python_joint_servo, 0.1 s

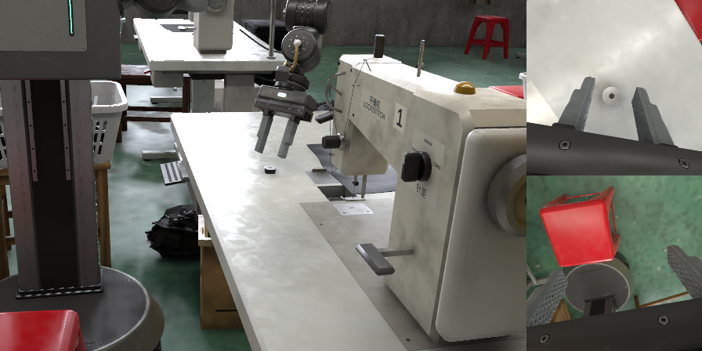R joints 125 28 -121 94 -75 29 152, 554 -260 189, 0 0 -100, 0 -100 0, 110. L joints 16 100 -32 125 -43 6 77, 388 458 51, 34 -34 -87, -71 -71 0, 42. Torso joints 592. Camera 1556 139 446, -91 24 -35, 23 97 5
right.servo_j([2.179, 0.483, -2.112, 1.641, -1.303, 0.513, 2.651])
right.gripper.move(0.110)
left.servo_j([0.288, 1.752, -0.564, 2.186, -0.755, 0.108, 1.345])
left.gripper.move(0.042)
torso.move(0.592)

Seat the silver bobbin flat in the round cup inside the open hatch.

left.servo_j([0.270, 1.726, -0.596, 2.174, -0.729, 0.076, 1.316])
